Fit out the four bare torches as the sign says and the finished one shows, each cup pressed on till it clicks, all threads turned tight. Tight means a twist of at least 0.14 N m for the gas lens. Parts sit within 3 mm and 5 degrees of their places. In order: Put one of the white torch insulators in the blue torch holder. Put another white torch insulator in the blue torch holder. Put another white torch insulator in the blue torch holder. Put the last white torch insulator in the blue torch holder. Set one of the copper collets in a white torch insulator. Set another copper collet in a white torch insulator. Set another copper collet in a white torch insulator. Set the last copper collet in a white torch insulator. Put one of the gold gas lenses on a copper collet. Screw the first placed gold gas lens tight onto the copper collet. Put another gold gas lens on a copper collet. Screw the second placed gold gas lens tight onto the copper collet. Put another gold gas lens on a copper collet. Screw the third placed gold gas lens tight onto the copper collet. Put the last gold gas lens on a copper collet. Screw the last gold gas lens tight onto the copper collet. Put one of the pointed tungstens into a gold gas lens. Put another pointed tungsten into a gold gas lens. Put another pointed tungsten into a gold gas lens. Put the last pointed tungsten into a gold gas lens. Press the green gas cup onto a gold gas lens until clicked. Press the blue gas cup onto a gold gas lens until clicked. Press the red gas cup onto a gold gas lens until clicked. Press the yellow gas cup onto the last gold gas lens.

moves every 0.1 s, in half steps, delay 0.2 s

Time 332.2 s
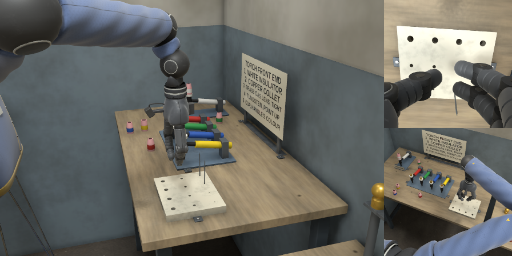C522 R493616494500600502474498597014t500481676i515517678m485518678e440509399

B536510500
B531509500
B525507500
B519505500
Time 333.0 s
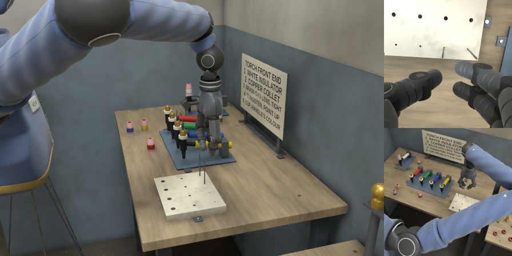C522 R512616505499600502474498597014t500481676i515517678m485518678e459509410

hold
hold
R494492496
R489488491
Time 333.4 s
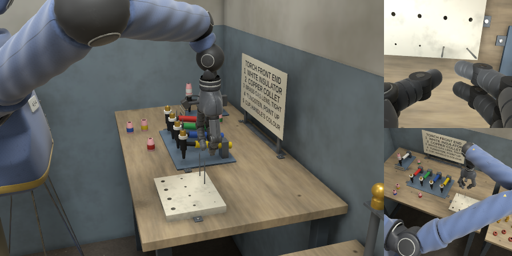C522 R512616505500600502474498597014t500481676i515517678m485518678e460509411

R487494489
R487504489
R493506493
hold
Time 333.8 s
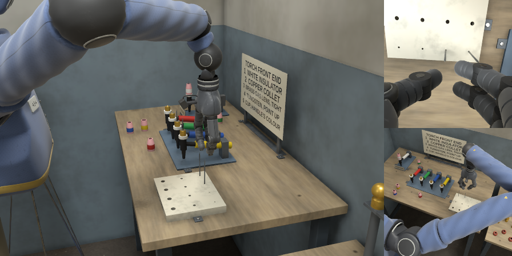C522 R510616503500600502474498597014t500481676i515517678m485518678e458510408

hold
hold
hold
hold
R498514500
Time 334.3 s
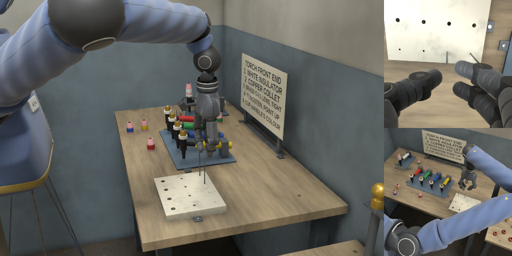C522 R510616503500600502474498597014t500481676i515517678m485518678e458510408

R498530500
R498540500
R498538502t500504500i500497500m500496500e510520497
R496534502t500505500i500496500e508516499
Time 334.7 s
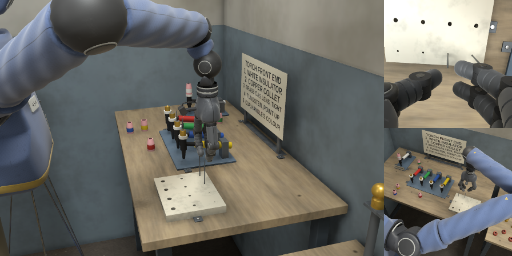C522 R510621502499600502474498597014t500481676i515517678m485518678e459512408

R496528502i500496500m500495500e508516499
R496518502t500505500i500496500m500495500
Rt500505500i500496500m500495500
Rt500505500i500496500m500495500
